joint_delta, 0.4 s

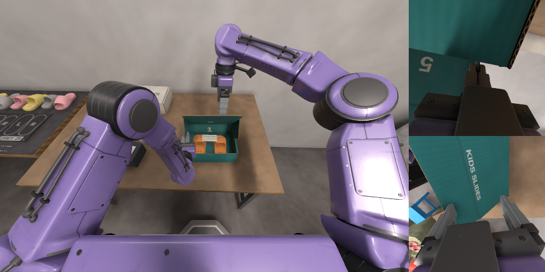R joints 116 12 68 60 -12 -120 -4, 560 -69 309, -18 0 -98, 98 -2 -18, 90. L joints 124 -20 21 120 0 100 144, 531 90 141, 99 3 -16, -4 100 -4, 6. Torso joints 745. Base. Head 0 53. Camera 125 2 673, 60 0 -80, 0 -100 0

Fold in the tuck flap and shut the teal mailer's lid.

R490529494576455561498501 L498501499497502499500494 B500500500
